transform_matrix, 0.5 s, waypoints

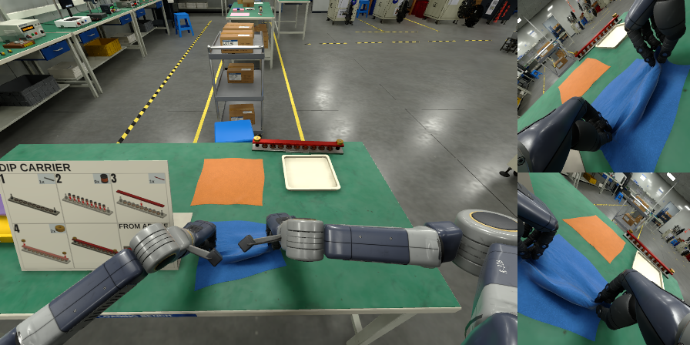R 436 -40 47, -1 4 -100, 99 17 0, 0, tips 14 38 123, 23 50 125, 4 53 124, -13 47 122, -27 49 109. L 428 139 21, -1 -3 -100, -96 28 0, 0, tips 15 -39 125, 22 -51 126, 4 -50 126, -13 -47 121, -27 -49 110. Base. Head 0 43. Camera 116 0 613, 73 0 -68, 0 -100 0
right matrix: -0.168 0.986 -0.008 0.436 0.985 0.168 0.037 -0.040 0.037 -0.002 -0.999 0.047; gripper: 0.000; thumb: 0.014 0.038 0.123; index: 0.023 0.050 0.125; middle: 0.004 0.053 0.124; ring: -0.013 0.047 0.122; little: -0.027 0.049 0.109
left matrix: -0.282 -0.959 -0.009 0.428 -0.959 0.282 -0.031 0.139 0.032 0.000 -0.999 0.021; gripper: 0.000; thumb: 0.015 -0.039 0.125; index: 0.022 -0.051 0.126; middle: 0.004 -0.050 0.126; ring: -0.013 -0.047 0.121; little: -0.027 -0.049 0.110
base: 0.000 0.000 0.000
head: 0.000 0.749

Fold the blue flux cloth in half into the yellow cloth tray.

right matrix: -0.177 0.984 -0.010 0.430 0.984 0.177 0.036 -0.043 0.037 -0.003 -0.999 0.058; thumb: 0.017 0.051 0.118; index: 0.020 0.038 0.120
left matrix: -0.283 -0.959 -0.008 0.424 -0.959 0.283 -0.031 0.138 0.032 -0.001 -0.999 0.052; thumb: 0.017 -0.061 0.117; index: 0.020 -0.038 0.121; middle: 0.005 -0.044 0.122
head: 0.002 0.750
